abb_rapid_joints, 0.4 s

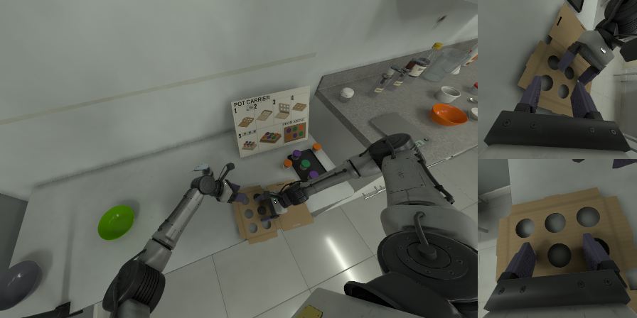R joints 43 67 -104 111 18 2 -158, 318 -248 34, 31 71 -64, 92 -39 1, 81. L joints 49 -2 -77 63 96 -62 140, 419 -200 100, -41 -65 -64, -89 14 44, 52. Torso joints 403. Base. Camera 215 -42 788, 42 -32 -85, -61 -79 0
T_ROB_R: MoveAbsJ [42.7,67.3,-103.9,110.7,18.1,2.3,-157.6], vmax, fine, tool0;
T_ROB_R: g_MoveTo 81.0;
T_ROB_L: MoveAbsJ [48.9,-2.3,-76.8,63.0,95.8,-62.0,139.6], vmax, fine, tool0;
T_ROB_L: g_MoveTo 52.4;
Set_torso [402.7];
Set_base [0.0,0.0,0.0];

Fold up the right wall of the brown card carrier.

T_ROB_R: MoveAbsJ [60.2,63.7,-125.4,110.7,2.6,8.8,-146.4], vmax, fine, tool0;
T_ROB_R: g_MoveTo 69.7;
T_ROB_L: MoveAbsJ [46.8,-4.6,-76.7,56.5,96.2,-61.4,134.1], vmax, fine, tool0;
